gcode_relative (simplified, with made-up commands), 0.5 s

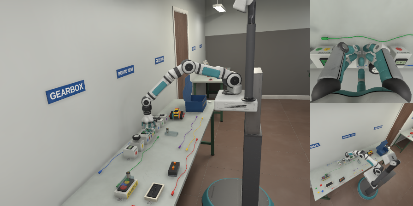R 663 275 137, -1 0 -100, 81 59 -1, 26, tips 0 -21 147, 20 -6 147, 12 17 146, -12 17 146, -20 -6 147. Base. Camera -27 1761 843, 37 -89 -28, -93 -36 -8

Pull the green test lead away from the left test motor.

G91 G1 X-1.4 Y0.3 Z-36.4 A0.3 B-0.5 C-4.3 S26.0
